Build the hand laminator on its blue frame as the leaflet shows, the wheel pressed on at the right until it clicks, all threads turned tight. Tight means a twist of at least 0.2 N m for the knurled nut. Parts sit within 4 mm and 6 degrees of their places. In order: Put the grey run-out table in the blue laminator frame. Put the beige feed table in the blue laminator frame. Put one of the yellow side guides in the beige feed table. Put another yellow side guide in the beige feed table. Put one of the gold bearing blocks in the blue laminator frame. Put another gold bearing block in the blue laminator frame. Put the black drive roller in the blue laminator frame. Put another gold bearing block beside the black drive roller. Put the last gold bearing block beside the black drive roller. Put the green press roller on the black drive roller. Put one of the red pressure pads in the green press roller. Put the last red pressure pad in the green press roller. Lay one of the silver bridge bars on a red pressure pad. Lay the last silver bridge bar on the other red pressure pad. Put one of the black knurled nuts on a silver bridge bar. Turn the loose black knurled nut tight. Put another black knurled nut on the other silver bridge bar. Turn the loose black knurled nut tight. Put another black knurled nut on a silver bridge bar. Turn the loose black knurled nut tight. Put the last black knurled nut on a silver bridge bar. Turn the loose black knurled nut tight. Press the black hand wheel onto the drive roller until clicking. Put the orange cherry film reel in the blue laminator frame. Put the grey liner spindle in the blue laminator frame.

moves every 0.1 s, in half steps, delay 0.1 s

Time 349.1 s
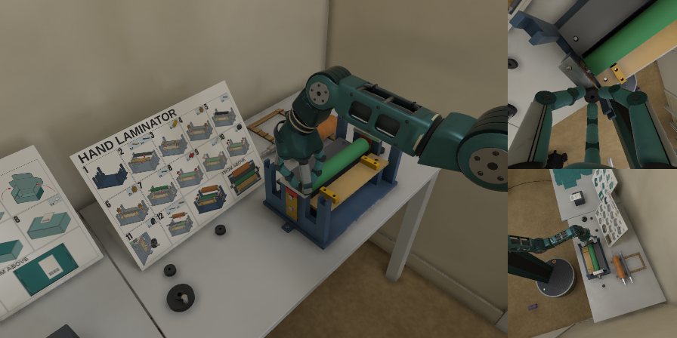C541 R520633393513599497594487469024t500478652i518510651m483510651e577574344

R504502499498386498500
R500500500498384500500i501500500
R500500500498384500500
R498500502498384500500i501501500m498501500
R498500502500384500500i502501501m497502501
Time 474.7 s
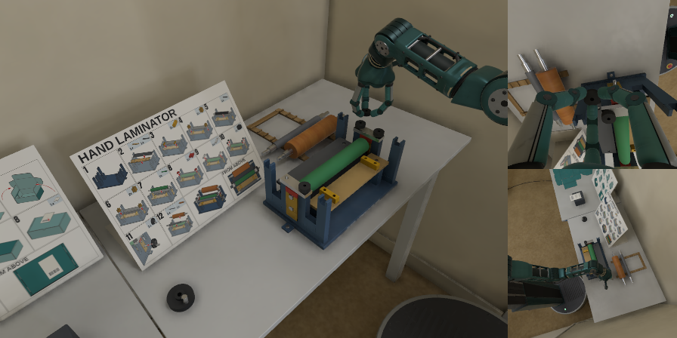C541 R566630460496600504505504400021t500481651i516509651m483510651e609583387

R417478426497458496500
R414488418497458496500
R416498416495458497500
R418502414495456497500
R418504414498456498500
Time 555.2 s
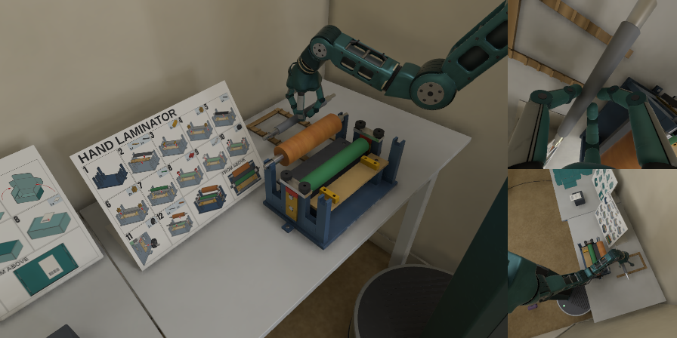C541 R530638472501600499567498425024t500472653i514508649m486508649e595600425

R529420416498502498500
R531434412
R535456403498502500500
R539474399
R542492394
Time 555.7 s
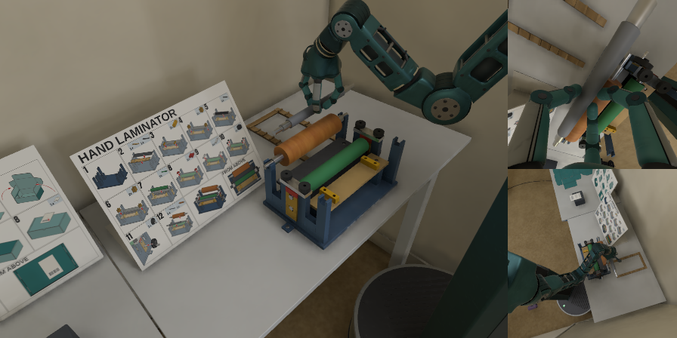C541 R538622448500600499565499424024t500472653i514508649m486508649e600604415

R544504392500500498500
R547512389
R549514389502500500500
R550514391
R546514396
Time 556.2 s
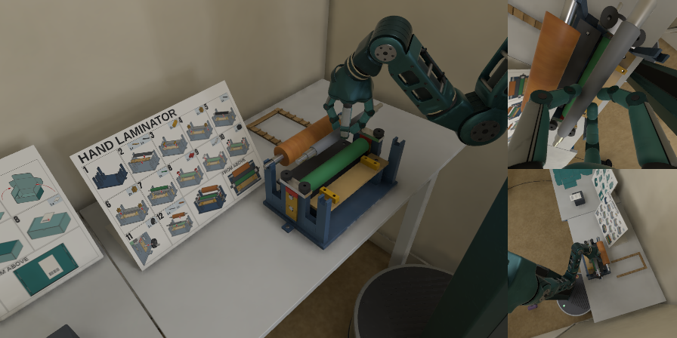C541 R550623419500600501565500424024t500472653i514508649m486508649e613608404

R534520420498500500500
R522526448
R512520476
hold
hold
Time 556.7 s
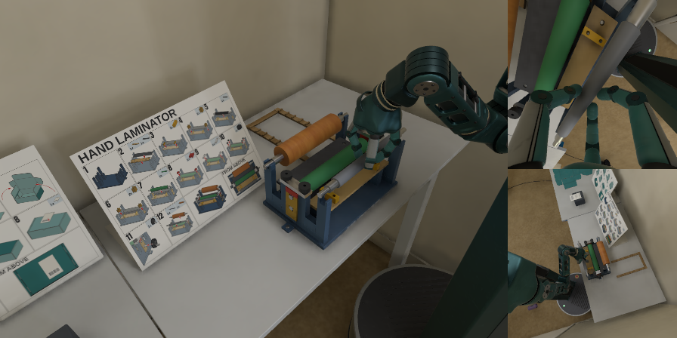C541 R557628403500600500565500424024t500472653i514508649m486508649e621610402

hold
R500510498498498500500
R500522498496498503500
R502524500
R502518502
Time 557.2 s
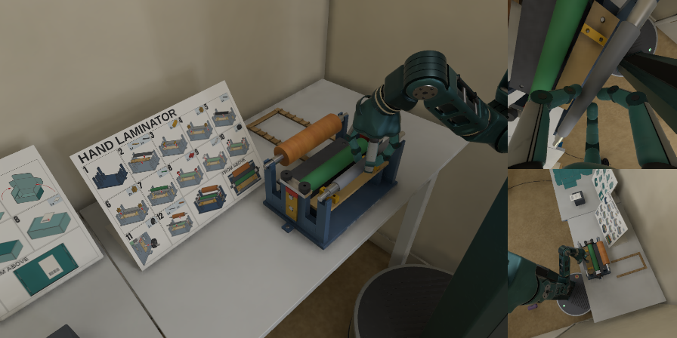C541 R557632403499600498566499425024t500472653i514508649m486508649e623610403

R500516500
R500514500
R500508500
hold
hold
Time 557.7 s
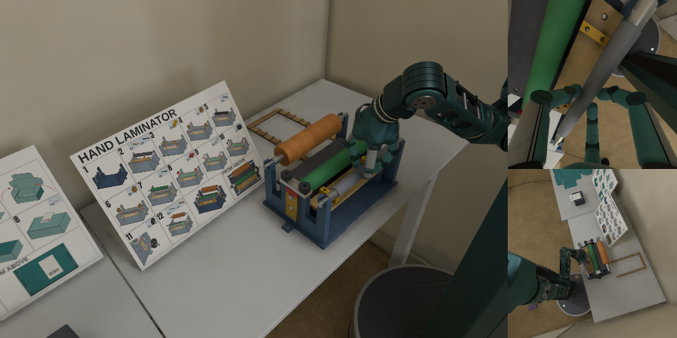C541 R557635403499600498566499425024t500472653i514508649m486508649e625610403

R500502500t500511496i497499499m503498499
Rt500500498i508504502m492504502
Rt500489499i519511503m481511503
Rt500485499i523513503m477513503
Rt500485500i519511502m481511502
Rt500492500i510506501m490506501
